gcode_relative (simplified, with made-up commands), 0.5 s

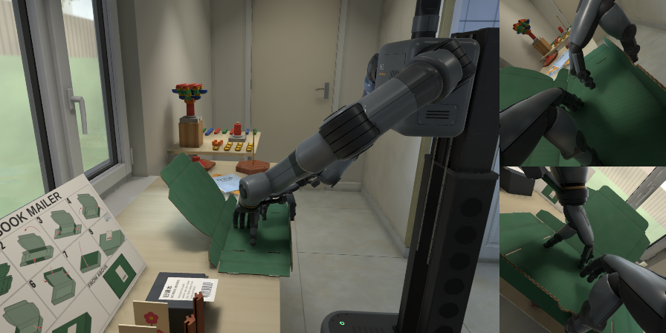R 424 -40 747, 6 1 -100, 100 3 6, 77, tips 16 -2 123, 28 92 125, 6 93 125, -17 93 121. L 517 35 718, 3 1 -100, -27 96 0, 96, tips 17 11 122, 29 -104 124, 6 -106 124, -18 -105 121. Base. Camera 467 1025 1242, 5 -96 -29, -100 -6 1

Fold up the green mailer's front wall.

T1 G91 G1 X27.0 Y0.1 Z-13.6 A-0.3 B7.6 C-0.1 S63.3
T1 M100 (thumb) 0.7 2.5 1.0
T2 G91 G1 X0.0 Y0.0 Z0.0 A0.0 B0.0 C0.0 S84.7
T2 M100 (middle) 0.0 1.0 0.1
